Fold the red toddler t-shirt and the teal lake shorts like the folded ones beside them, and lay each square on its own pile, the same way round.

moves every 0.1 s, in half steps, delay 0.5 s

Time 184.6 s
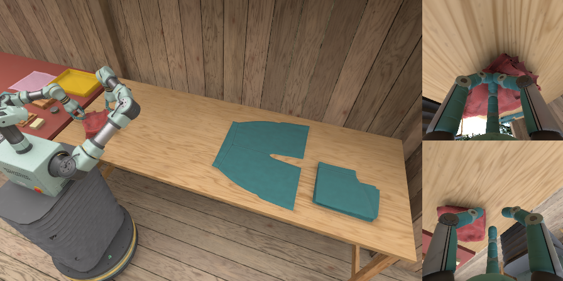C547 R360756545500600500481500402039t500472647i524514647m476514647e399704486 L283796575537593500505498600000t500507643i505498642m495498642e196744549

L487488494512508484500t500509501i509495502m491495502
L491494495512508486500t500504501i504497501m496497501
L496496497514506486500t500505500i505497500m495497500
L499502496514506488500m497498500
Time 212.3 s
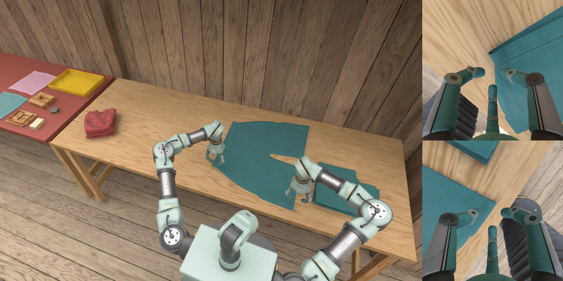C547 R595779412509600503461506408035t500474646i522512646m478512646e634717355 L501790476500600500538500592033t500525647i522488646m479488647e444727435

R490538499499498504500t500501500 L498516500
R494532499499498504500 L500512500
R496524499 L500510498500498500500
R498518500500500502500 L500506498
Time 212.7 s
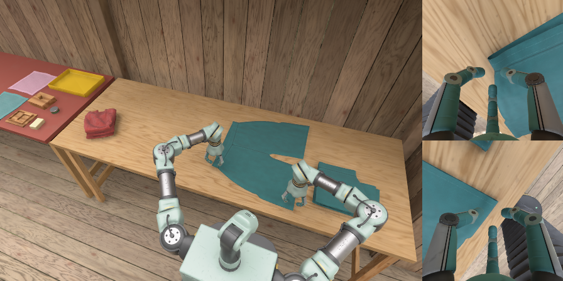C547 R592789412504600501463502407036t500474647i522513646m478513647e635724357 L500794478501600500537500593033t500525647i522488646m479488647e443730435

L500504498
R500502498
hold
hold
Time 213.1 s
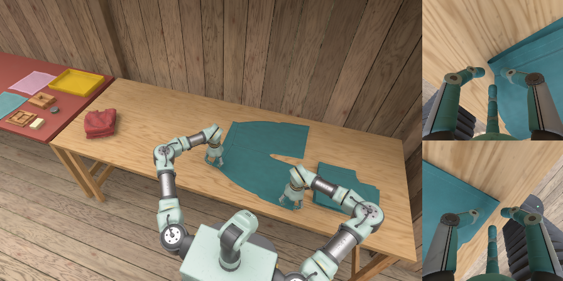C547 R590796413501600500464501407035t500475647i522512646m478512647e635729359 L500798478501600500537500593033t500525647i522488646m479488647e443732436

hold
R498504498 L498502498
R498510498 L500508498502500502500
R498514498 L500512498
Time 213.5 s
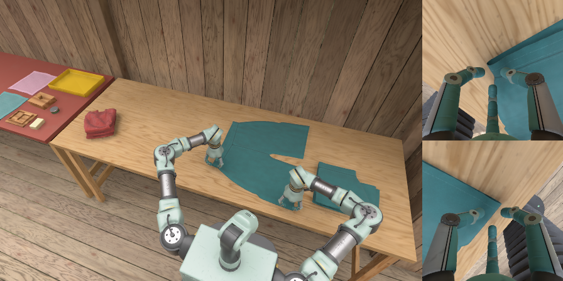C547 R590799413500600500464500407034t500475647i522512646m478512647e635731359 L500799478501600500537500593033t500525647i522488646m479488647e443733436

R498514500 L503514496
R498516500 L501514496
R496516499 L501514496
R496514497 L500514498
R498512498 L500512498
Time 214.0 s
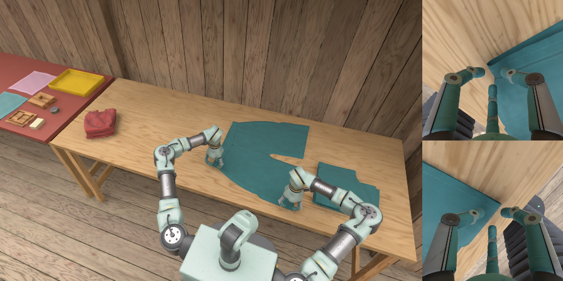C547 R590800413500600500464500407034t500475647i522512646m478512647e635732359 L500800479500600500536500593033t500525647i522488646m479488647e443734436

L500508498
R500502498
hold
hold
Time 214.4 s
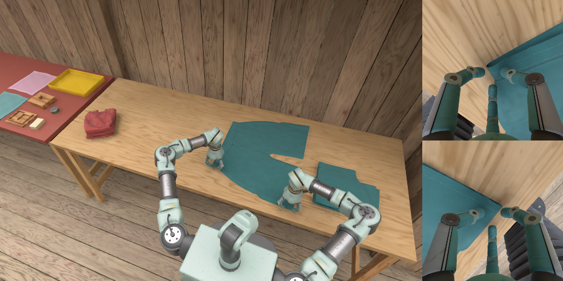C547 R590803413500600500464500407034t500475647i522512646m478512647e635734360 L500803478500600500537500593033t500525647i522488646m479488647e444735436

R498498498 L501498496
R498500498 L501500496
R498504498 L500502498
R500504498 L500504498
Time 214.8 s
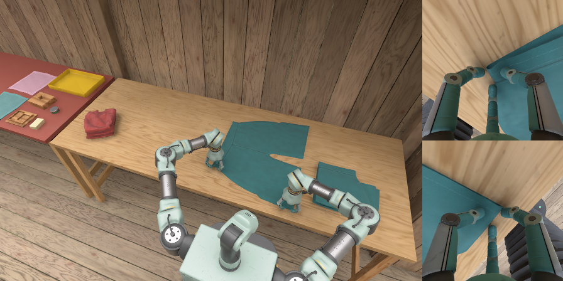C547 R589805413500600500464500407034t500475647i522512646m478512647e635735360 L500805478500600500537500593033t500525647i522488646m479488647e444736436

R500504498 L500504498
R500504498 L498504498
L499504496
hold
Rt500502500i496498499m504498499 Lt500498500i496502499m504502499
Rt500509497i488493495m513493495 Lt500492497i489506495m511506495
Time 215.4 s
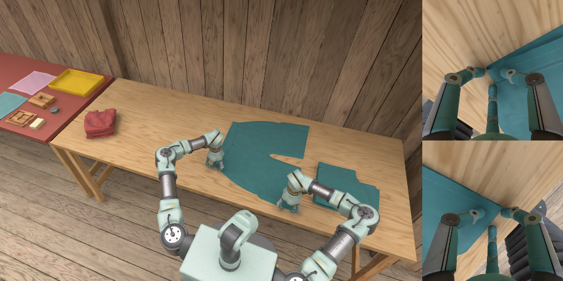C547 R589806413500600500464500407034t500475646i522512646m478512647e635735360 L500806478500600500536500593033t500525646i522488646m479488647e444737436

Rt500516493i480489489m521489489 Lt500487494i482510491m518510491
Rt500516493i481489490m519489489 L499504496t500487495i484509492m516509492
Rt500513494i485492492m515491491 Lt500486494i484509491m516509491
R498498498t500505499i493497498m506497498 Lt500491497i491505496m509505496
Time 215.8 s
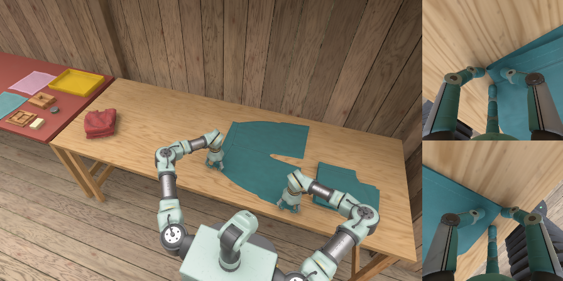C547 R589806413501600501464501407034t500476646i522512646m478512647e635736360 L500806478500600501536499593033t500525646i522488646m479488647e444737436

R498500498t500489506i512508508m488508508 L498500498t500495499i496503499m504503499
R500498498 L500498498t500496500i497502500m503502500
Rt500489505 L500498498t500495499i496502499m504502499
Rt500491504i506504503m493505503 Lt500494498i495503498m504503498
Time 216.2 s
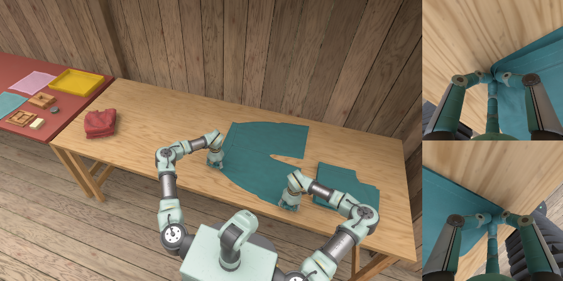C547 R589807413500600500464500407000t500490640i506502638m494502638e635736360 L500807478500600500536500593002t500513642i506497639m494496639e444737436

Rt500491503i505503502m495504502 Lm505503497
Rt500491503i505503502m495503502 Lt500493497i494504497m506504497
Rt500495502i502502501m498501501 Lt500491496i491505495m508505495
Rt500505499i493496497m508495496 Lt500485492i484510489m516510489
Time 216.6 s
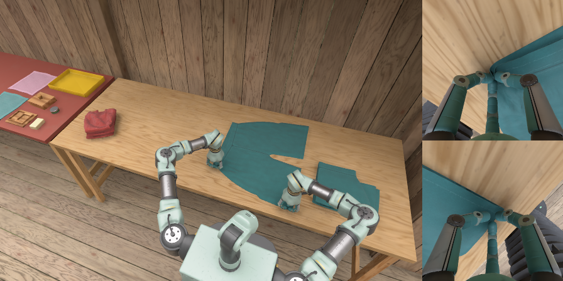C547 R589807413500600500464500407014t500485644i514507645m487507645e635736360 L500807478500600501537500593001t500513643i506496641m495497641e444737436

Rt500513495i483491491m518489490 L498502498t500484491i484510488m516510488
Rt500519490i476486484m525485483 Lt500485492i484510489m516509489
Rt500514493i482490489m518490489 Li485509489m515509489
R498500498t500507497i490495495m510495495 Lt500486493i486509490m514509490
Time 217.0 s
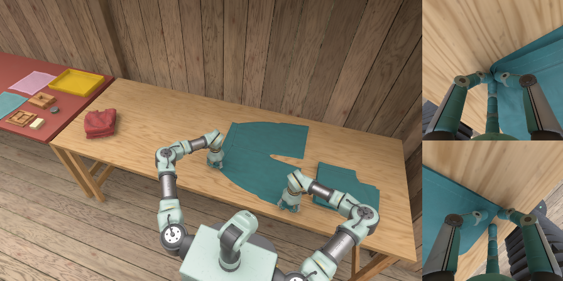C547 R589806413500600500464500407023t500481645i517509646m482511647e635736360 L500807478500600500537500593001t500512644i506496642m495496641e444737436

Rt500503499i494498498m505498498 L498504498t500487493i486509491m513508491
R498502498t500501501i497499500m503499500 Li487508491
Rt500499501i500501501m500501501 Lt500488494i488508492m512508492
Rt500498502i501502502m499502502 Lm511507492
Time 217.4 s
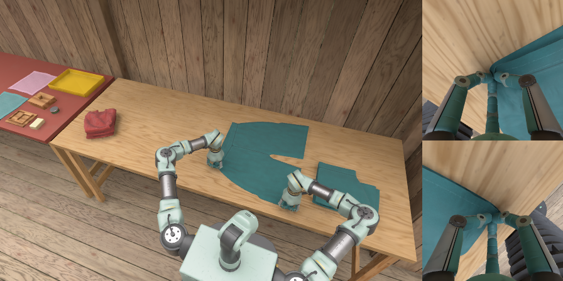C547 R589807413500600500464500407000t500491642i506503641m493503641e635736360 L500806478500600501537500593000t500511644i506496642m495497642e444737436

R500504498i502502502m498502502 Lt500485492i484510489m515509489
Rt500498502i503502502 Lt500480488i479513483m521513483
Rt500499501i501500501m501500500 L498502498t500479487i477514481m522514481
R500502498t500502499i495497497m506496497 Lt500478486i476514480m523514480
Rt500507497i489493493m512493493 L498504498i476515480
Rt500514493i481489486m519489486 Lm524514479
Rt500517490i478487482m522488482
R498502498t500519488i476486479m524486479 L499502496
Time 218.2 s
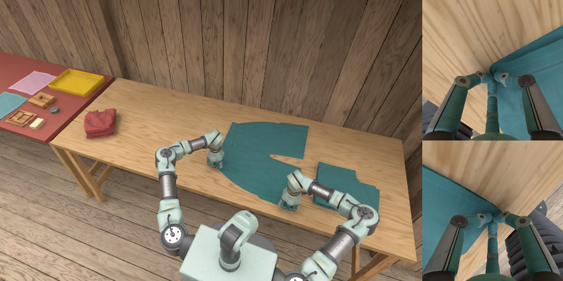C547 R589807413500600500464500407003t500491643i508505644m491505644e635736360 L500806478500600501537499593000t500511644i506496642m495496642e444737436

R498504498i475486479m524486479
hold
L498504498
Ri476486479
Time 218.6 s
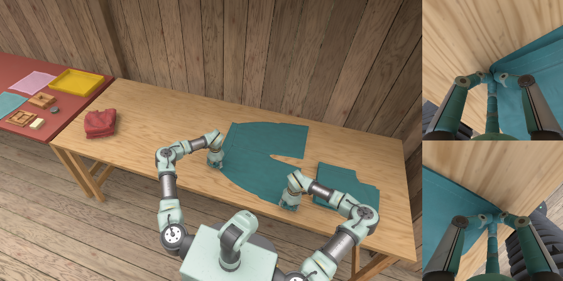C547 R589807413500600500464500407000t500493642i506503642m494503643e635736360 L500806478500600501537500593000t500511644i505496642m495496642e444737436

hold
hold
Ri475486478
Rm525486478
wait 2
R500492498i476486479m524486479
R500488498t500510494i484490488m516491488
R500484500t500494501i502501500m498501500
R499484504t500489504i510506504m490505504
R499486508t500481504i517511504m483510504
R499492510t500480503i519512503m481511503
R499496510
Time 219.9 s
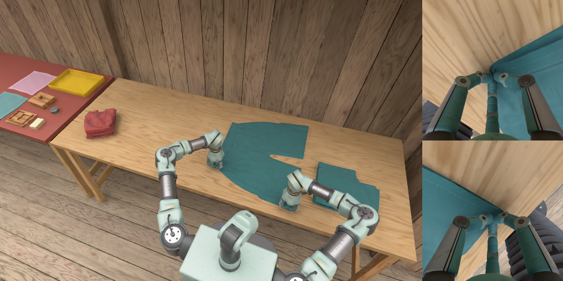C547 R589807413500600500464500407000t500494642i505503642m495503642e634736360 L500806478500600501537499593000t500511644i505496642m495496642e444737436

R499498510
R499500506
R498502502
R498504498
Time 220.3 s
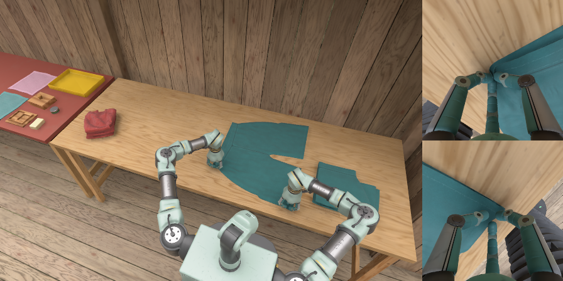C547 R589804414500600500464500407022t500480646i516509646m484509646e634735361 L500806478500600501537499593000t500511644i505496642m495496642e444737436

R498504498
R500504498
R500502498
hold
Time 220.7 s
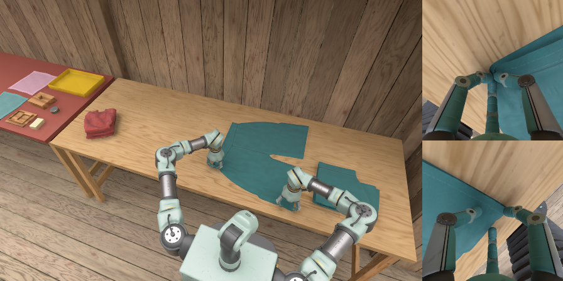C547 R589804416500600500463500407045t500469647i526516646m474515646e633734362 L500806478500600501537500593000t500511644i505496642m495496642e444737436

hold
R500500498
R500502498
R500504498
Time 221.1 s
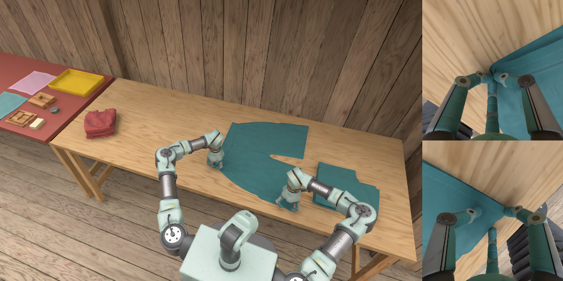C547 R589806416500600500464500407045t500469647i527516646m473515646e633735362 L500806478500600501537499593000t500511644i505496642m495496642e444737436

R498504498
R498504498t500499500
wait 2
R500504498i501500501
Rm499501501
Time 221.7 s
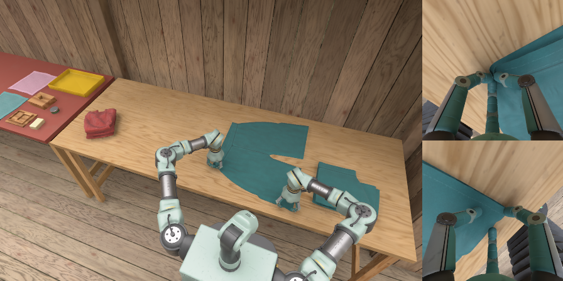C547 R589806416500600500464500407045t500470646i527516646m473515646e633736362 L500806478500600501537499593000t500511644i505496642m495496642e444737436

Rt500499501
hold
Rt500506498i492495497m508495497
Rt500513495i483490493m517490493
Rt500516494i480488491m520489491
R498500498t500514495i484490492m517491492
R498500498t500508498i491495497m509495497
R498500498t500502501i499500502m501500502
R500502498t500497504i502503504m497502504
R500502498i503503504m496503504
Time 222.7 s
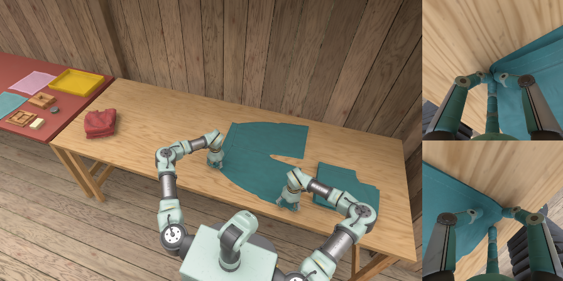C547 R589806416500600500464500407033t500474645i520512644m479512644e633736362 L500806478500600501537499593000t500511644i505496642m495496642e444737436

R500502498t500497503i503503503
R500504498m497502503
Ri503502502
Rt500496503m497502502
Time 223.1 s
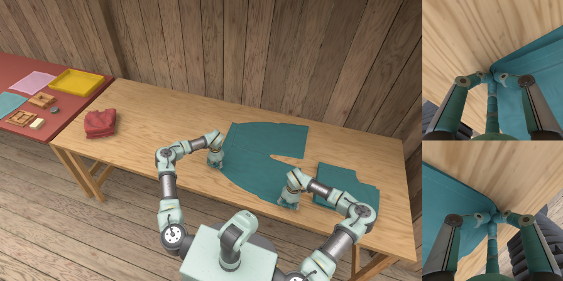C547 R589807416500600500464500407005t500487641i509504640m491504640e633736362 L500806478500600501537499593000t500511644i505496642m495496642e444737436

R500504498t500494503i505502502m495503502
Rt500491503i507504503m492505503
Rt500489503i509505503m490506503
R500504498t500489503i509505503m490506503
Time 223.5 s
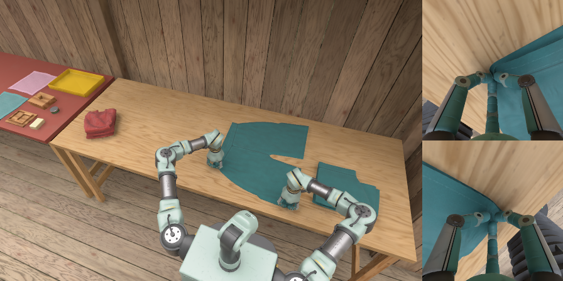C547 R589807416500600500464500407010t500486643i512507644m489506643e633736362 L500806478500600501537499593000t500511644i505496642m495496642e444737436

Rt500489503i509505502m490506503
Rt500490503i509505502m491506503
R500504498t500490503i508505502m492505503
Rt500494502i504502502m496503502
Rt500502500i495497499m504498499
Rt500509497i487493495m512493495
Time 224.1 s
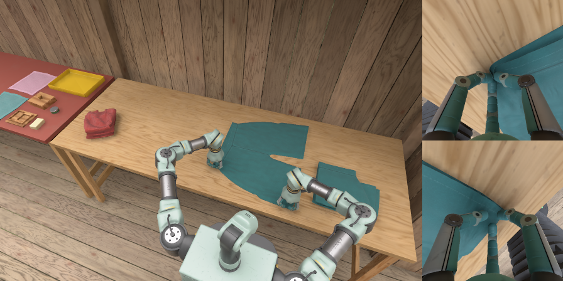C547 R589807416500600500464500407021t500481645i516509645m484509645e633736362 L500806478500600501537499593000t500511644i505496642m495496642e444737436

R500504498t500515494i480489490m519489490
Rt500516493i480489489m519489489
hold
R498500498t500505499i493497497m507497497
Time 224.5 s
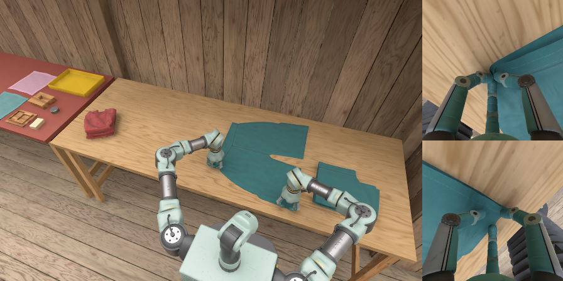C547 R589806416500600500464500407030t500477646i521512646m480511646e633736362 L500806478500600501537499593000t500511644i505496642m495496642e444737436

R500502498t500501501i497499500m503500500
Rt500499502i500501502m500501502
R500504498t500498502i502501502m498502502
Rt500497502i502502502m498502502
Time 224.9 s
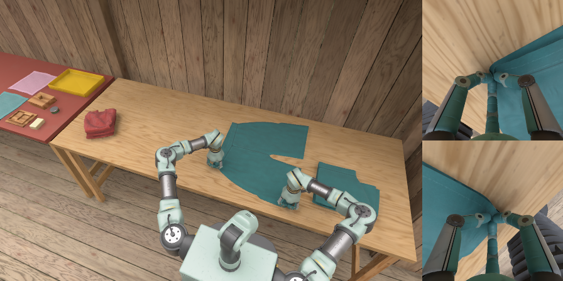C547 R589807416500600500464500407002t500489641i508504640m492503640e633736362 L500806478500600501537500593000t500511644i505496642m495496642e444737436

R500504500t500496502i503502502m497503503
Rt500493504i506504504m493505505
Rt500497502i500500501m499501501
R500504498t500502500i494496498m505497498
Rt500506498i490494495m508495496
Rt500507497i489494494m510494495
Rt500511495i485492490m515492491
Rt500513493i482490487m517490488
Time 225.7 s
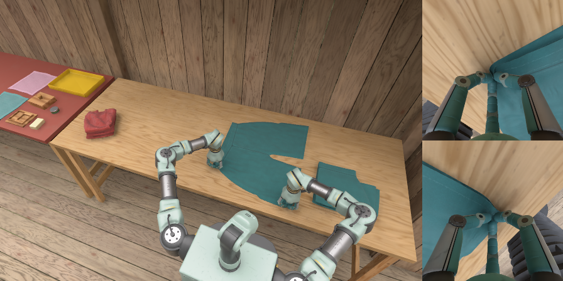C547 R589807416500600500464500407007t500489643i510506644m491506643e633736362 L500806478500600501537499593000t500511644i505496642m495496642e444737436

Rt500518489i476487481m523488482
Rt500519488i474486480m524487481
Rt500520487i474485478m525487480
Ri473485478
Rm525488479
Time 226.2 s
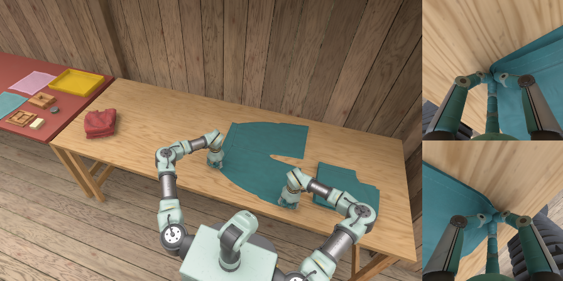C547 R589807416500600500464500407001t500491643i508504643m493503643e633736362 L500806478500600501537499593000t500511644i505496642m495496642e444737436

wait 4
R501498496 L498500498
R501494496498500502500 L498496498
R501488496 L499492496
R499482496 L499488496
R499478496 L499484494
R499476494 L499482494
R497474492502500500500 L497482492502500498500
R497474490504500499500 L495482489
